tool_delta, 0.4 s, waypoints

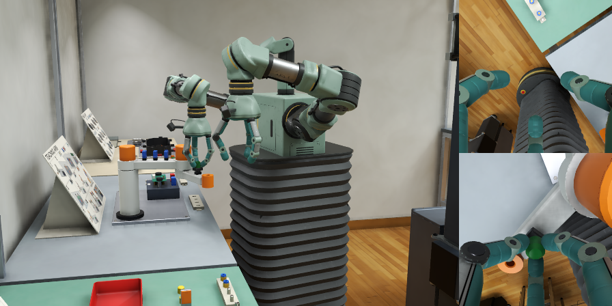R -106 318 1562, 0 100 0, 71 0 71, 16, tips 0 -16 146, 14 8 147, -14 8 146. L 27 223 1187, 0 100 0, -100 0 -10, 62, tips 0 38 146, 34 -19 147, -34 -19 147. Base. Camera 522, 0 18 98, 100 1 0

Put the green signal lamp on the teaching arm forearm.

R500500515500500500485t500509496i488494494m510494495 L500500500500500500499t500500500i500500499m500501500 B500500500
